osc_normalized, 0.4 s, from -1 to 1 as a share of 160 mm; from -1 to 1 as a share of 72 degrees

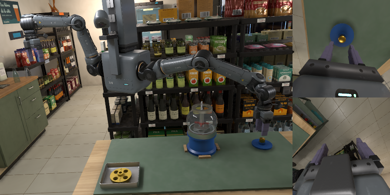R 428 -345 509, 0 0 -100, 0 -100 0, 94. L 57 891 104, 0 -1 -100, 83 56 0, 48. Base. Camera 1256 967 716, -79 -51 -34, -52 85 -7

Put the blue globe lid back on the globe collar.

[0.000, 0.000, 0.000, 0.000, 0.000, 0.000, -1.00, -0.025, 0.045, -0.051, -0.001, -0.001, 0.011, -0.03, 0.000, 0.000, 0.000]
